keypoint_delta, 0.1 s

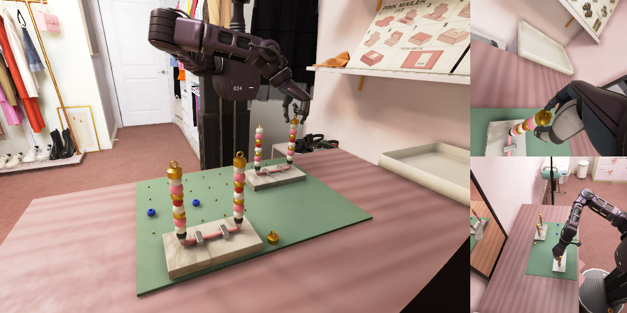R 182 172 656, 0 100 -1, 96 0 -28, 18, tips 13 17 105, 13 58 106, 6 38 63, -8 35 56, -17 33 50. Base. Camera 370, 0 41 91, 100 -1 0

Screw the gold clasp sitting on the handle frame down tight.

R500500500506500497493500501t485506500i514494500m500500499l500501500 B500500500
